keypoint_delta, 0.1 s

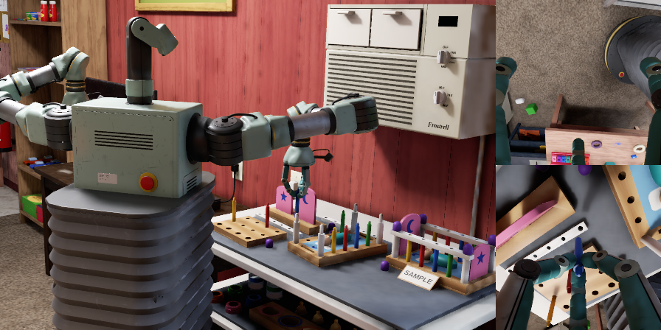R 166 518 1872, 0 100 0, -50 0 -86, 6, tips 0 -11 146, 10 6 146, -10 5 146. L -530 381 1969, 0 100 0, 97 0 -26, 142, tips 0 82 147, 71 -41 147, -71 -41 147. Base. Camera 669, 1 23 97, 100 -2 0

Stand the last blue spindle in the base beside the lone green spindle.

R560502458497499493503499504t500511494i486492491m514492491 L500500500500500500500500500 B500500500
